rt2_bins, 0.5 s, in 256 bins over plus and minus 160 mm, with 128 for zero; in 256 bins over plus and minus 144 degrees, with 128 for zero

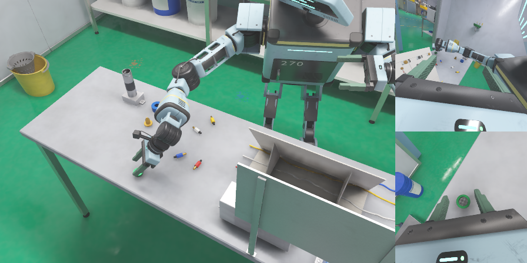R 654 -619 56, 22 -65 -73, -95 -32 0, 60. L 430 70 381, -1 -100 -7, -99 0 14, 110. Camera 1354 -200 1073, -66 -16 -74, -17 98 -6

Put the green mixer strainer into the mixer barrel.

0 128 128 106 128 128 128 115 128 128 128 128 128 128 0
